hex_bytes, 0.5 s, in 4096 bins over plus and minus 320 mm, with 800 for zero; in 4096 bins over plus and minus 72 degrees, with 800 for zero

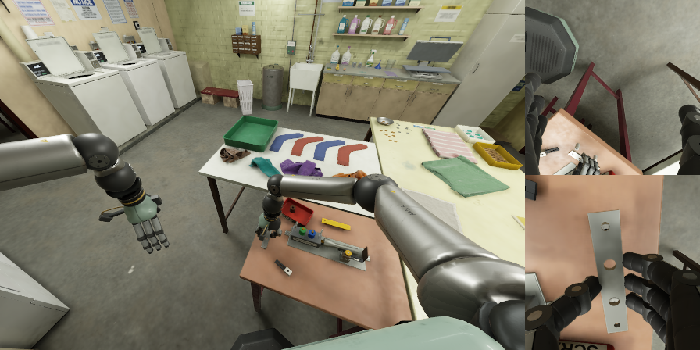R 26 744 398, -6 100 2, -94 -6 33, 20, tips 0 -19 144, 23 17 147, 0 18 147, -23 19 146. L -350 524 307, 0 100 1, -41 -1 91, 126, tips 0 76 145, 23 -74 147, 0 -74 147, -23 -74 147. Base. Camera 1656, 0 69 73, 100 0 0

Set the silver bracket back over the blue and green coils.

7EA7C473780280C763F63800800800800800800800800800800800800800800800800800800000800800800800800800800800800800800800800800800
